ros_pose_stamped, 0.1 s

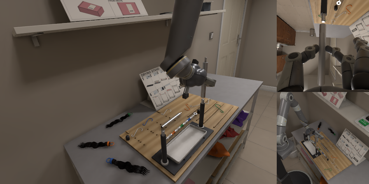R 394 -163 302, -24 -80 -55, 96 -29 0, 15, tips 0 -22 175, 30 95 176, 0 16 177, -30 95 176. Base. Camera 314 541 588, 49 -76 -42, -86 -49 -12
pose: {position: {x: 0.3943, y: -0.1635, z: 0.3017}, orientation: {x: 0.708, y: 0.523, z: -0.380, w: 0.283}}
gripper: {position: 0.0149}
thumb: {thumb_x: 0.0000, thumb_y: -0.0219, thumb_z: 0.1755}
index: {index_x: 0.0303, index_y: 0.0951, index_z: 0.1764}
middle: {middle_x: 0.0000, middle_y: 0.0162, middle_z: 0.1774}
ring: {ring_x: -0.0303, ring_y: 0.0945, ring_z: 0.1764}
base: {forward: 0.0000, left: 0.0000, turn_left: 0.000}

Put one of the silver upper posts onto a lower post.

pose: {position: {x: 0.3943, y: -0.1635, z: 0.2988}, orientation: {x: 0.704, y: 0.521, z: -0.388, w: 0.287}}
gripper: {position: 0.0002}
thumb: {thumb_x: 0.0000, thumb_y: -0.0129, thumb_z: 0.1725}
index: {index_x: 0.0303, index_y: 0.0947, index_z: 0.1766}
middle: {middle_x: 0.0000, middle_y: 0.0042, middle_z: 0.1734}
ring: {ring_x: -0.0303, ring_y: 0.0940, ring_z: 0.1760}
base: {forward: -0.0001, left: 0.0000, turn_left: 0.000}
